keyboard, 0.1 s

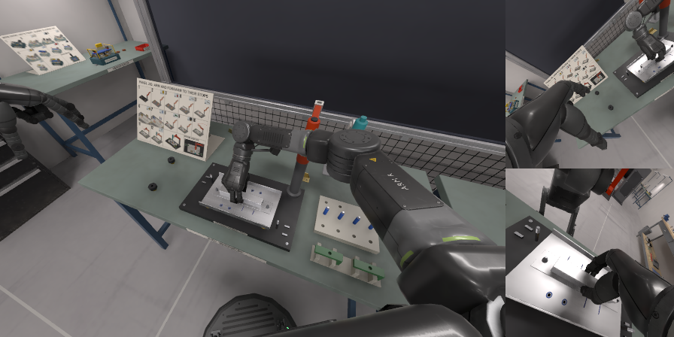R -39 542 372, 2 100 0, -38 1 -93, 21, tips 15 28 124, 24 63 126, 7 64 126, -10 42 56, -22 42 51. L -426 243 317, 0 100 0, -44 0 -90, 96, tips 15 12 123, 23 -106 124, 6 -106 125, -10 -40 69, -21 -39 61. Base. Head -9 47. Camera 614, 0 73 68, 100 0 0

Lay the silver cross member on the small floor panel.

R> z2 index -1 2 0 middle 1 2 0
